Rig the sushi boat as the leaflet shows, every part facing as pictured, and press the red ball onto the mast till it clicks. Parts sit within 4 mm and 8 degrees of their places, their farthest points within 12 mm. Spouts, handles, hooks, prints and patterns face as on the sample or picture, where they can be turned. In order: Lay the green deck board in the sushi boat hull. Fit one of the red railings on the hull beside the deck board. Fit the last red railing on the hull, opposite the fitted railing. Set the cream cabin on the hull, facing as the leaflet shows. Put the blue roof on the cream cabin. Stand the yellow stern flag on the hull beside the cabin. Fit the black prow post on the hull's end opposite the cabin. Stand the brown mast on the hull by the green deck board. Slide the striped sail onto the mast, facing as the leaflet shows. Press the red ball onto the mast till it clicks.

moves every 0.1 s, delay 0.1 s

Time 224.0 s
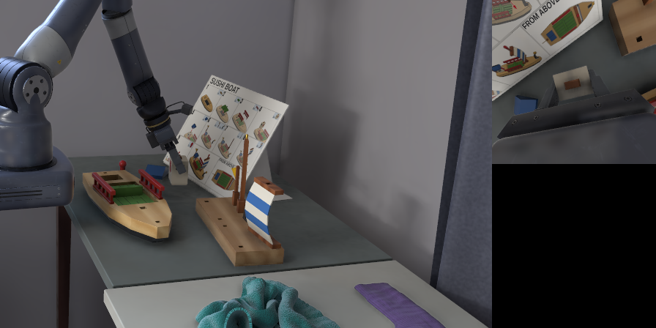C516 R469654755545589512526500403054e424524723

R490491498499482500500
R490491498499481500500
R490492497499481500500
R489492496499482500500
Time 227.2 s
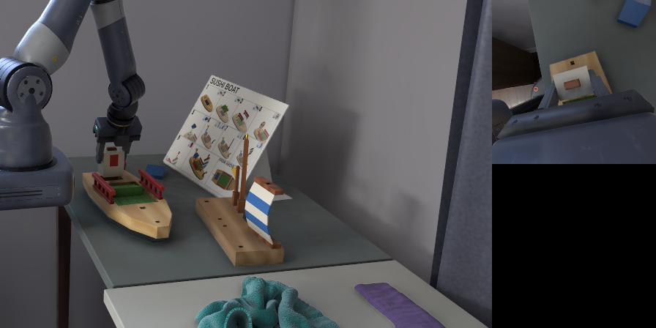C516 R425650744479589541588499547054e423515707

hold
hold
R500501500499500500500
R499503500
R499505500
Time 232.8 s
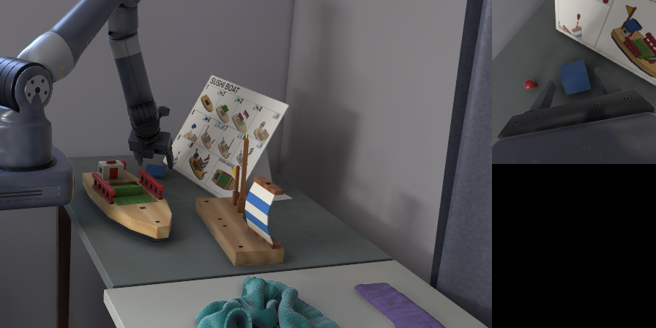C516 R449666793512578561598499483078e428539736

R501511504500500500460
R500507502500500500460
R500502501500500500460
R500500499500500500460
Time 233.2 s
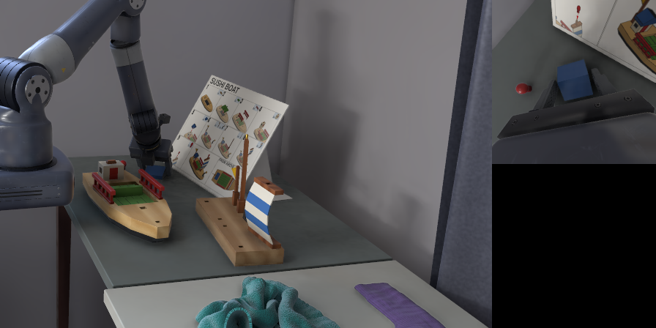C516 R450671796511578561598499483063e429544739

R500500499500500500460
R500500498500500500490
R500500499500500500490
R500500499500500500490
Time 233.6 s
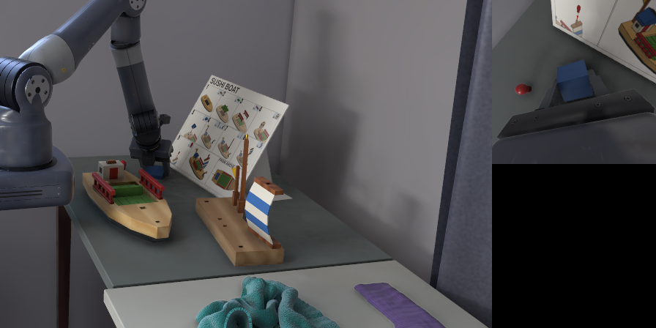C516 R450671796511578561598499483053e429544739

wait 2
R499492498500501500500
R498484496500501501500
R495480491498504502500
R493481485496507504500
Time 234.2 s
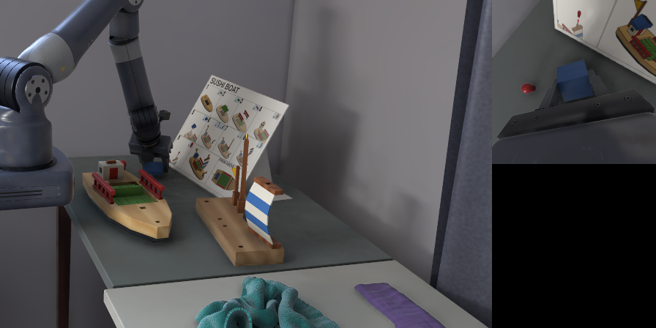C516 R449667795511579561598500481053e428542737

R490482480494510506500
R489484477492512506500
R489486476492514505500
R489487475492515504500
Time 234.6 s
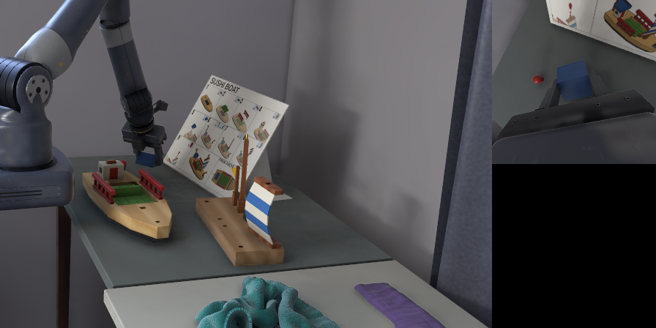C516 R445660787514585551594506465053e422532732

R488487473492516502500
R488486472493517500500
R488486470494517498500
R489486470496517496500
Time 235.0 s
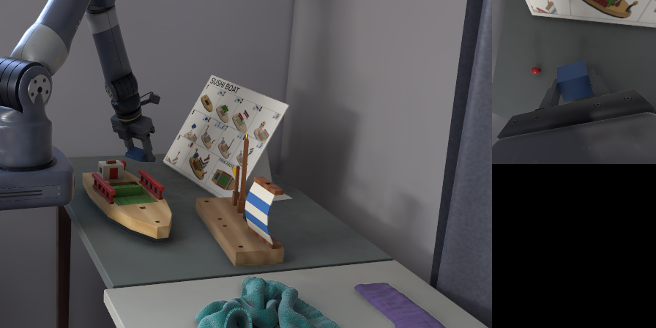C516 R440654775522590537582503443053e414523728

R489486470499518494500
R488485470501518493500
R488485469503516493500
R487484467506515492500
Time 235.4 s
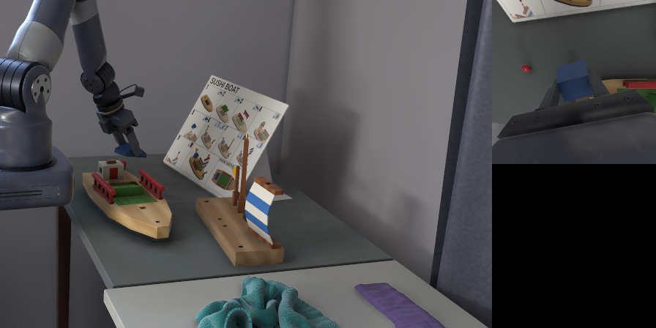C516 R435648763538588528565496424053e404516723

R487485467508514492500
R486487469510512493500
R487492472508509495500
R489498477505505498500
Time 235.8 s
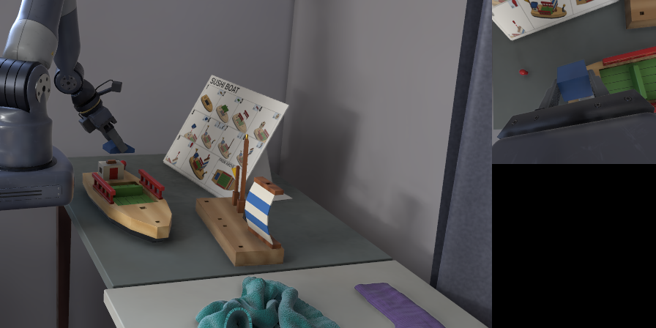C516 R428642749552580530550500413053e396512719

R493506485
R496512491500501500500
R499510496
R500503498499500500500
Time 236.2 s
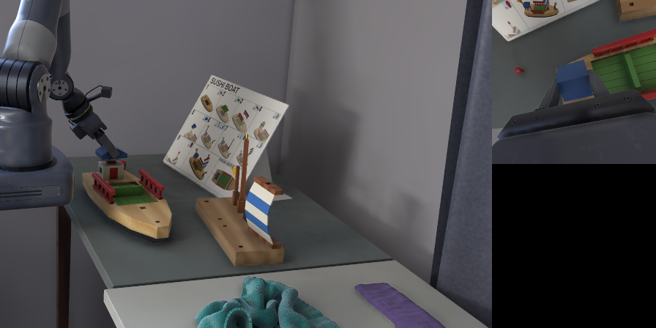C516 R425645744554578530547501412053e393514723

hold
hold
hold
R501502499
R501504499
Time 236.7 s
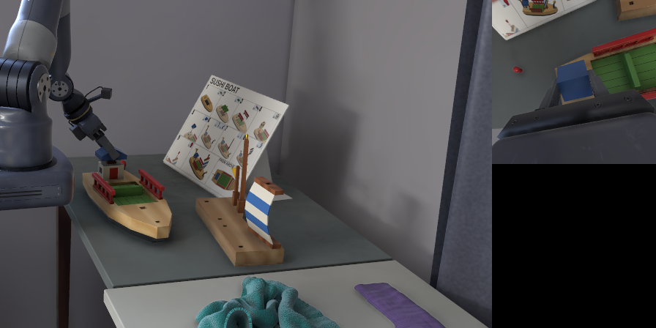C516 R425645744554579529547501412053e393515724

R500505499
R500504499
R500504499
R500505499
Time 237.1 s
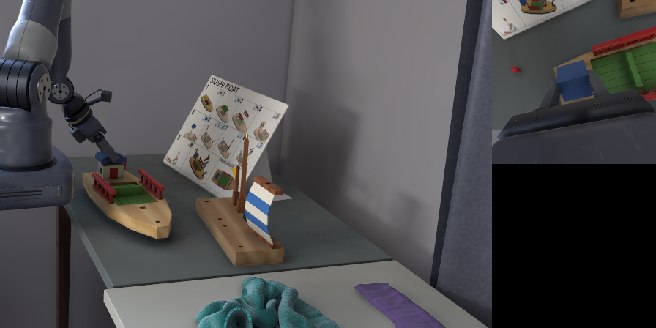C516 R425647744554579529547501412053e394517726

R500505500
R500504499
R500502499
hold
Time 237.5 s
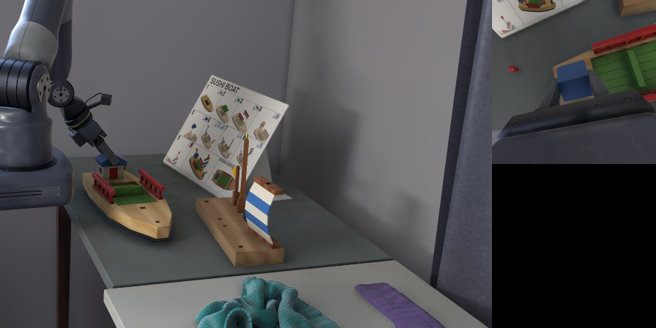C516 R425649744554579529547501412053e394519729

hold
R500500499500500500500
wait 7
R500500499500500500515
hold
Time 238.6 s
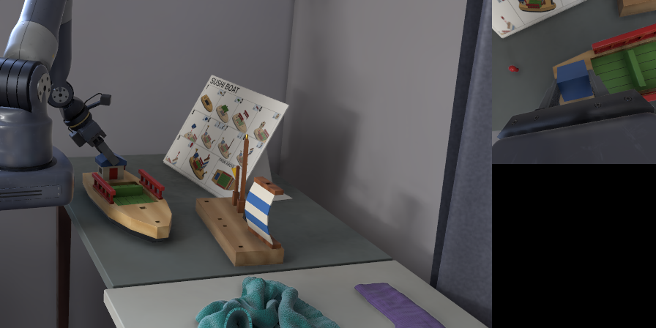C516 R425649744555578529547501412054e394519730

R501501499
hold
hold
hold
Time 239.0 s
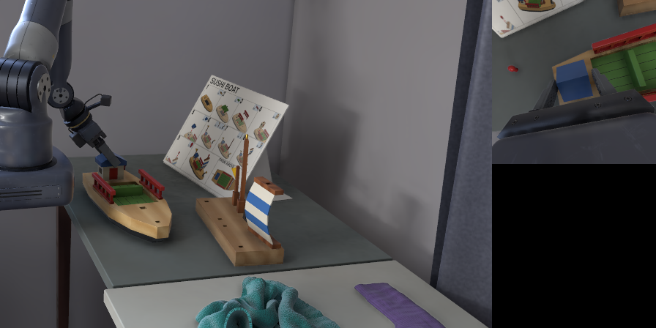C516 R426650744555578529547500412068e394520730

R496488497
R492478495
R494476493501501500500
R500479494502503500500
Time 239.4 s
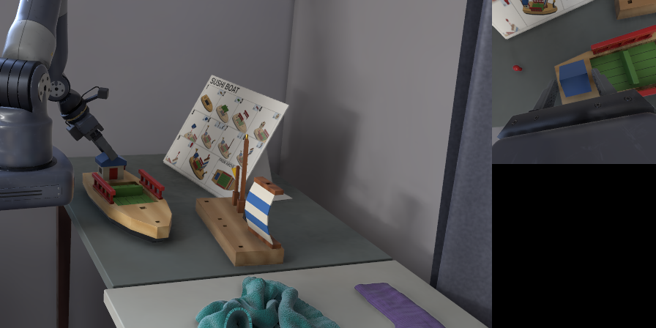C516 R423644742555578530547501412068e392515724

R511483494503506498500
R522487494503510496500
R530489494503513494500
R533490493502515493500
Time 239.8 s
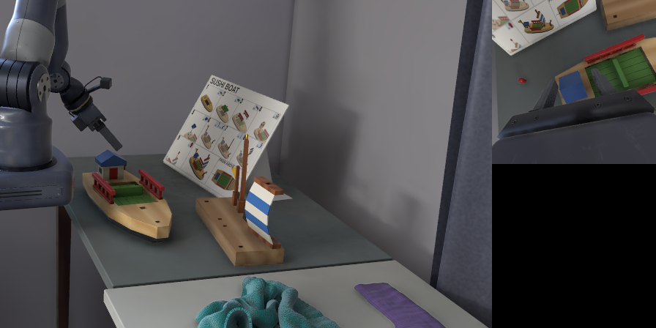C516 R429637740561575526536503407068e391509714

R534491493500517493500
R534492493500518493463
R533494493500518493500
R532494492500518493500
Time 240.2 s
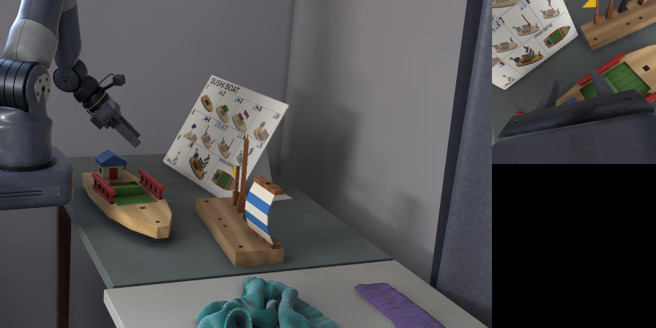C516 R446633737574567507509501400053e398511716

R531495492499518494500
R531496492499517495500
R531497493500517495500
R530497492500518495500
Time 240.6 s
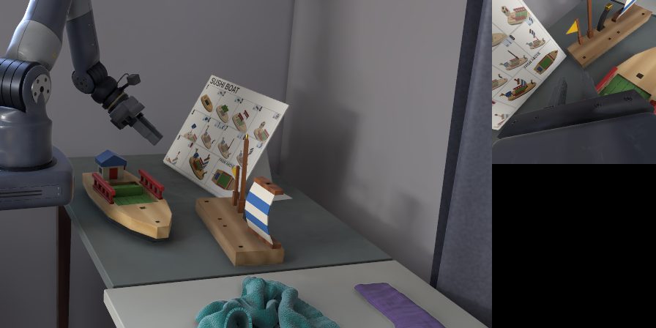C516 R458632734578562489486500401031e403514719

R529497493500519496500
R528498493500518497500
R528499493500518497500
R527499493501518498500
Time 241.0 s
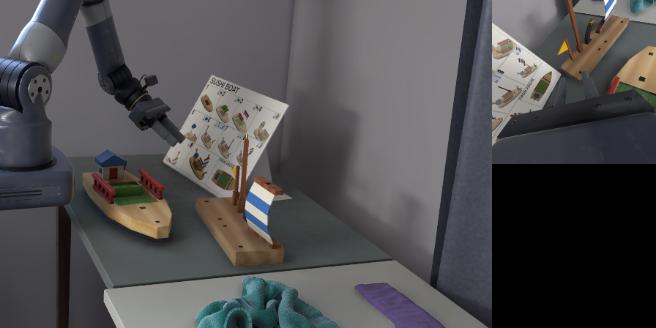C516 R471631731575558467459502409031e411518722

R527500493501518499500
R527501492501518499500
R527503493502519500500
R527503493503519500500
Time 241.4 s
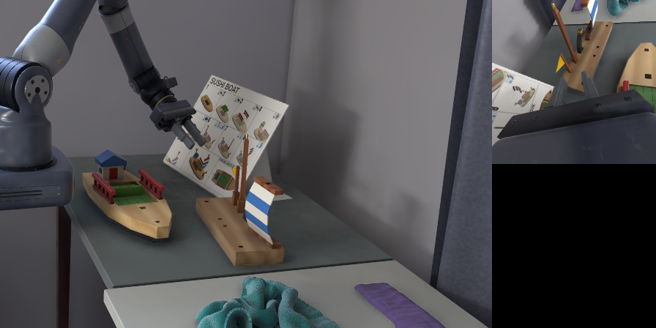C516 R483631728564558449435504424031e420523724

R526504493503518501500
R526506493503518502500
R526508494504518502500
R525509494505517503500
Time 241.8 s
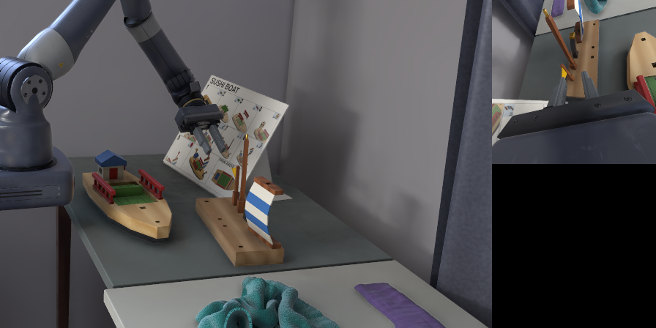C516 R494634726546562436417505445031e430530724

R524512493505516504500
R521515493504513504500
R515518494502510503500
R510518494501507502500
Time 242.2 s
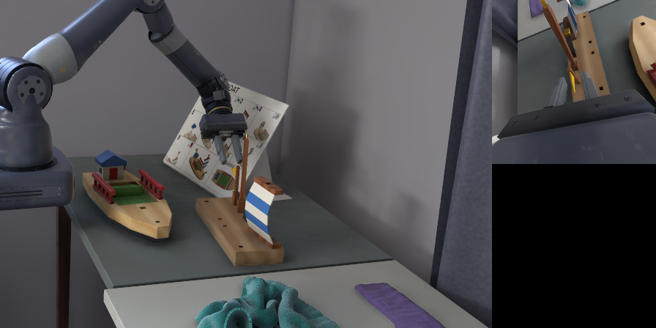C516 R504640723527568432406502465031e441540723

R505512496
hold
R500499499500500500500
hold
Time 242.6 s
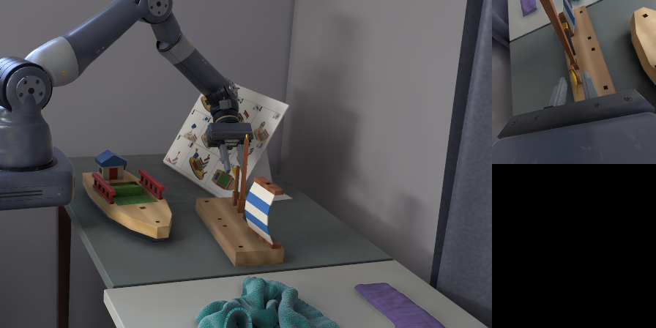C516 R506644722523569431405501469031e446545724

hold
R500505495
R501512492
R502515490500501500500
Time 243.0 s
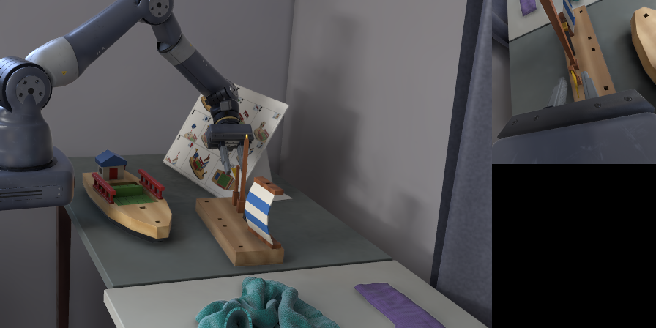C516 R507646721523568431405501470031e446546724

R502515490
R502513491
R501511493500500500469
R500507495
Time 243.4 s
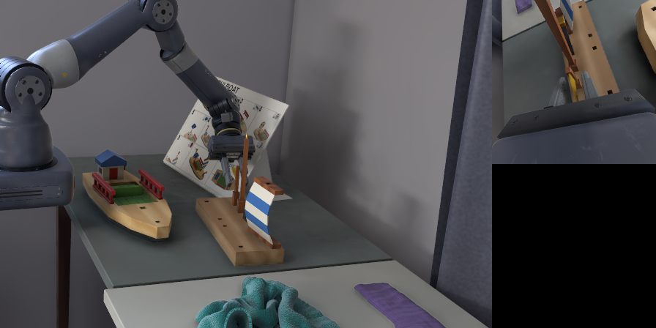C516 R508652717522568430404501470031e449549723

R500503497
hold
hold
hold
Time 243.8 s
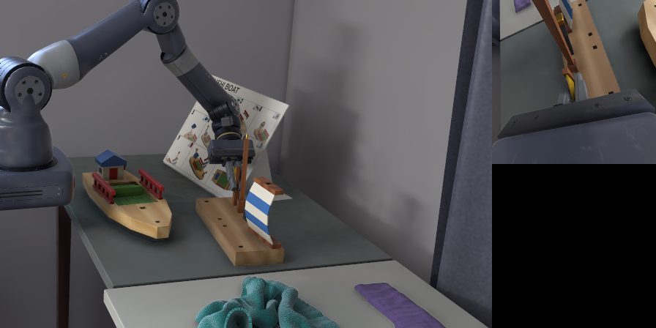C516 R508654716522568430404501471007e450551723

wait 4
R499498499
hold
R499499499
hold
hold
R499490499
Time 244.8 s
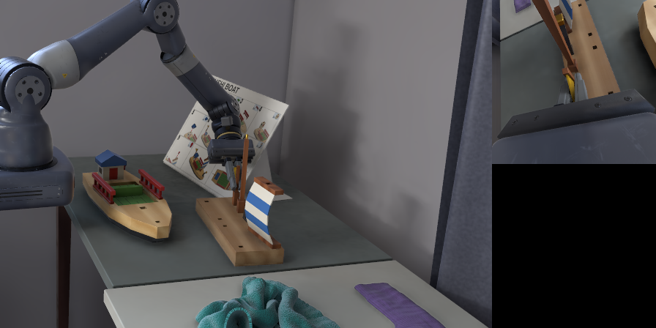C516 R508654716522568430404501471006e450551723

R499480499
R497471501501500499500
R494466504502500498500
R485465510503500497500
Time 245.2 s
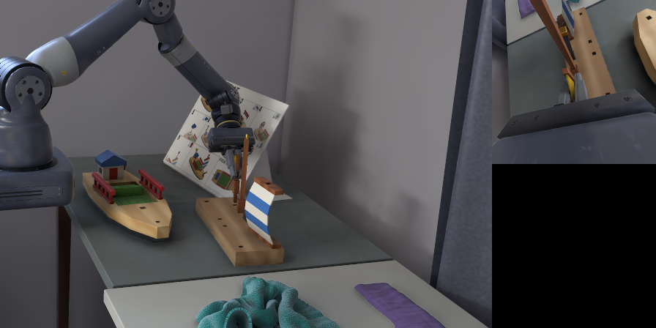C516 R507644717523569431405502470006e447545722

R475468517504500497500
R465473523504499498500
R460479526504499499500
R455483528504499499500
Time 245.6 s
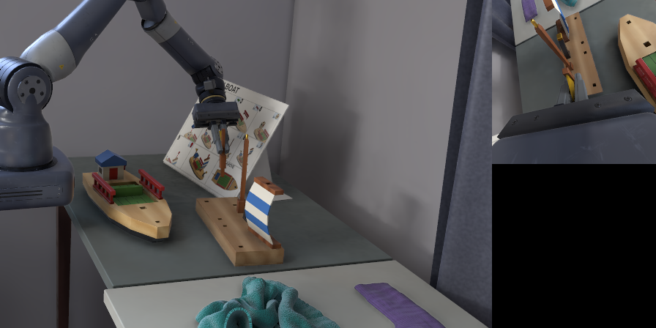C516 R495632726526572435405507469006e437533721

R454488527503498499500
R452491527503497500500
R452494526502497501500
R451496526502497501500
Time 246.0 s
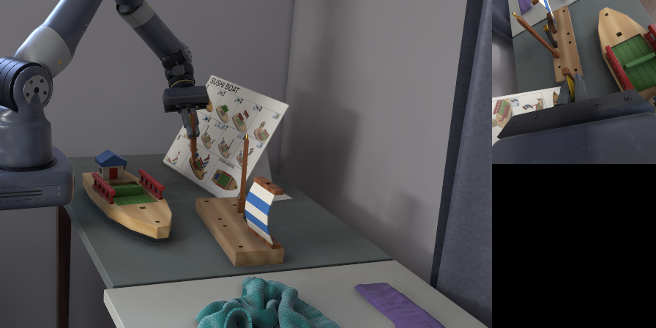C516 R475627738530574440406510466006e424525724

R452498524502497501500
R451500522501497501500
R449502520501497501500
R448505518500496501500
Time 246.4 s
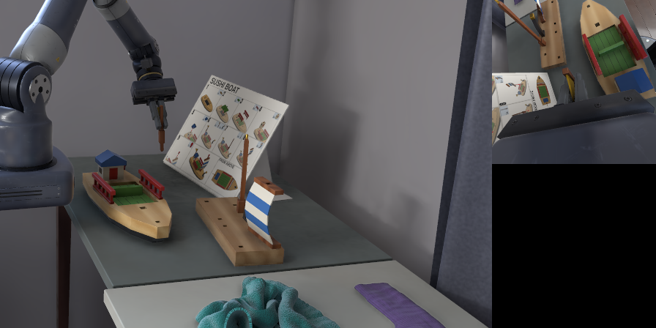C516 R454626749532576443408510462006e412522728

R448507514499496501500
R450511508498496502500
R453514502496496502500
R461517494494497502500
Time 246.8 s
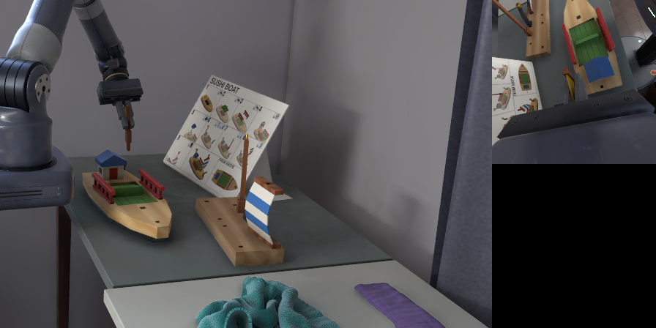C516 R431630755534575443411507456006e400523733

R472519489493498501500
R484522489494499501500
R493521492496500501500
R498513495
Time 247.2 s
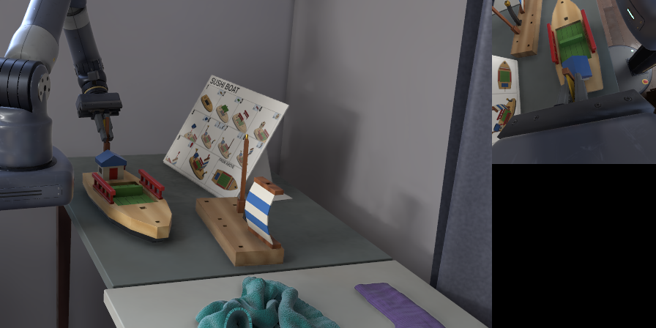C516 R421639752535570437412502453006e394528740

R500504498499500500500
hold
hold
hold
hold
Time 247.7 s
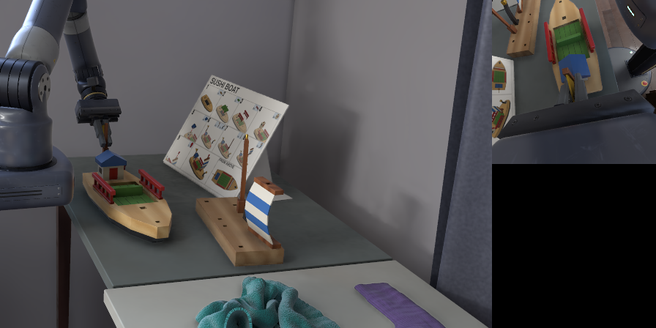C516 R420642751535569436412501453006e394531742

hold
R501499499
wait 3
R500501499
R500503499
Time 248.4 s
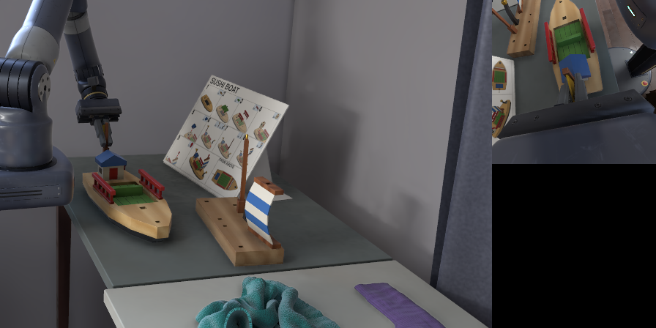C516 R421642751535569436412501453006e394531742

R500505499
R500505499
R501505499
R501505499
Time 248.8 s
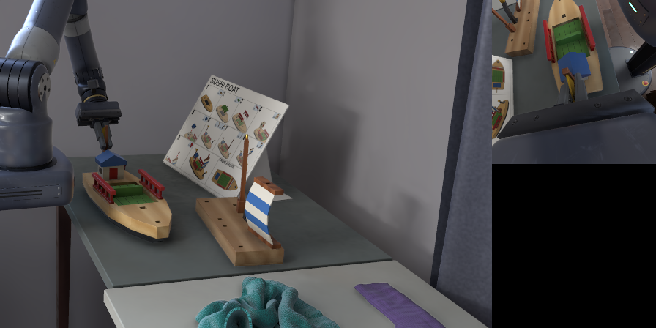C516 R421644751535569436412501453006e394532743

R500505499
R500505499
R500505499
R500505499
